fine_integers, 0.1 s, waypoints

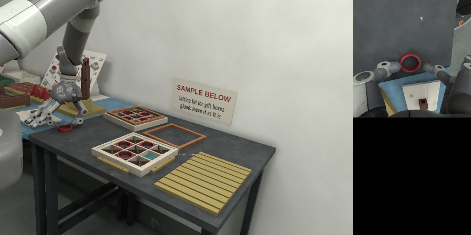R 313 486 25, -10 -3 -99, -96 -25 10, 54, tips 0 -39 163, 30 125 157, 0 37 165, -30 125 157. Camera 175 -613 447, 49 81 -31, 87 -48 11
31287,48638,2521,24225,-18644,-870,5356,0,-3939,16255,3034,12461,15711,0,3747,16500,-3034,12487,15687

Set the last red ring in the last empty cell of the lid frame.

31294,48750,2366,24158,-18827,-905,5359,0,-3952,16248,3034,12548,15646,0,3779,16509,-3034,12461,15694
